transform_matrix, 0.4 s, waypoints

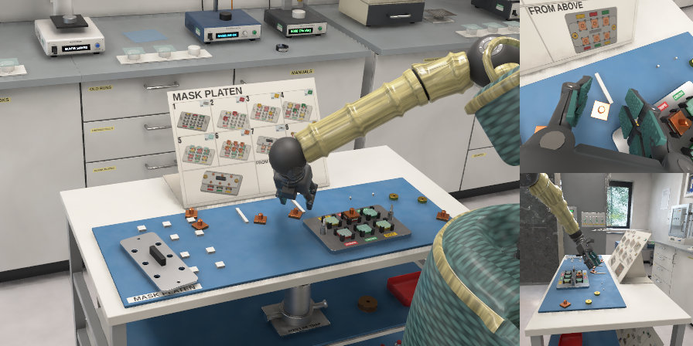R 803 -81 64, 45 -46 -77, -72 -70 -1, 54. Camera -551 823 963, 77 -45 -46, -48 -88 6
matrix: 0.530 -0.718 0.451 0.803 -0.555 -0.696 -0.456 -0.081 0.641 -0.008 -0.767 0.064; gripper: 0.054

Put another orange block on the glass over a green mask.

matrix: 0.533 -0.717 0.448 0.803 -0.550 -0.697 -0.461 -0.081 0.643 -0.001 -0.766 0.051; gripper: 0.039
